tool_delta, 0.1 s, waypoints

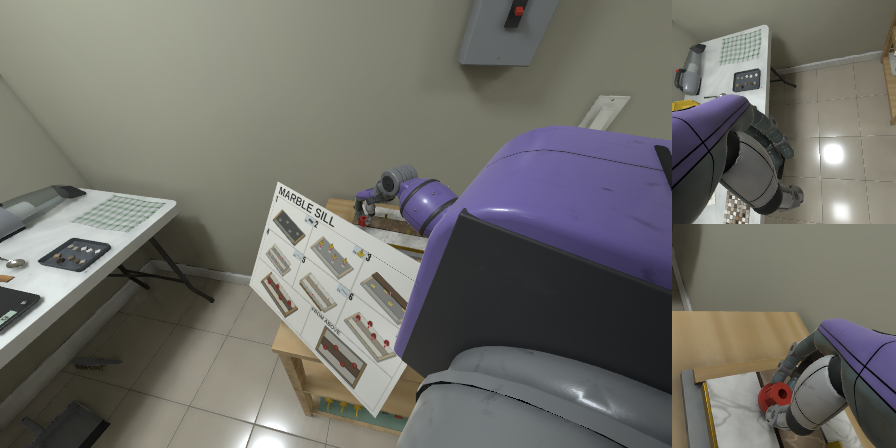R 94 491 586, 1 100 0, -49 1 87, 20, tips 15 29 124, 24 65 125, 6 64 125, -10 42 57. L -562 45 22, 14 91 -40, 30 -42 -85, 30, tips 15 -24 125, 23 -69 125, 6 -69 125, -10 -40 66. Base. Head -49 41. Camera 548, 0 66 75, 100 0 0

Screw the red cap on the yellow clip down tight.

R500500499500499433507t500496500i500504500m500505500r500500500 L500500500500500500501t500500500i500500500m500500501r500500500 B499500500 E501500
